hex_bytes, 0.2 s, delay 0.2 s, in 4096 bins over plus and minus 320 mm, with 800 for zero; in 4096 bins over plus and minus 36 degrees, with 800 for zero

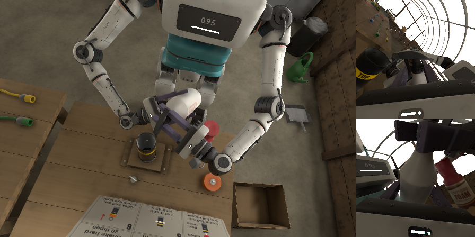R 122 625 346, 90 -41 16, 38 57 -73, 85. L 10 577 275, -76 0 65, 33 -86 39, 44. Base. Camera 845, 12 91 41, 99 -13 0

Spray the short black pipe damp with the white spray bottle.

8008008007FA8017F961A800800800800800800651800800800
